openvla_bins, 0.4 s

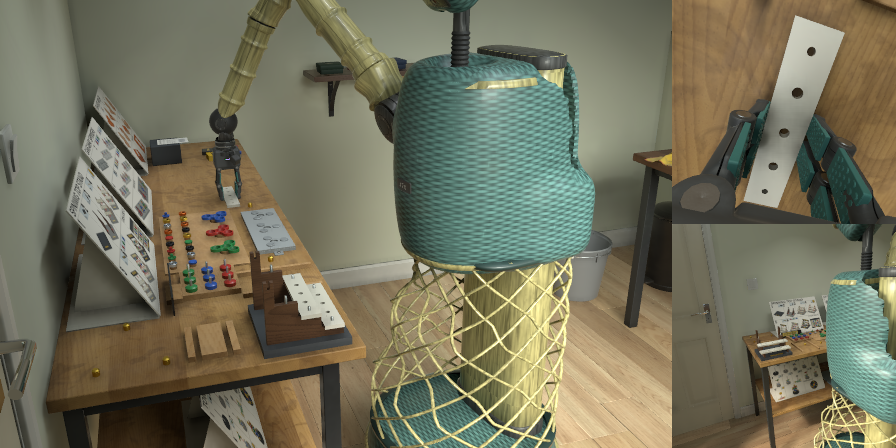R -342 -102 2215, 2 93 36, -96 12 -24, 39. Base. Camera 711, -3 -93 -36

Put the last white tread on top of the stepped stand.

133 98 96 128 128 128 66 128 128 128
